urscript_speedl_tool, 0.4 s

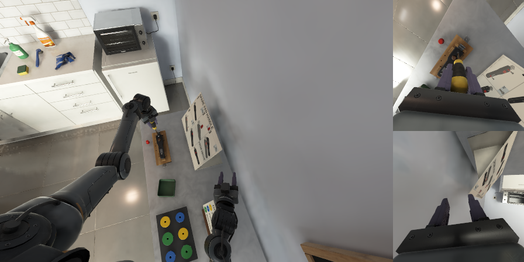R 144 712 170, 24 46 86, -95 29 11, 46. L -271 810 512, 2 100 0, 73 -2 68, 30. Base. Camera 1011, 0 87 50, 100 0 0

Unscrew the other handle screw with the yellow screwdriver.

speedl(in_tool([0.000, 0.000, 0.000, 0.00, 0.00, 0.00]), a=5) # right
rq_move(131) # right
speedl(in_tool([0.001, -0.002, 0.021, 0.00, 0.00, 0.04]), a=5) # left
rq_move(254) # left
set_base([0.000, 0.000, 0.000])
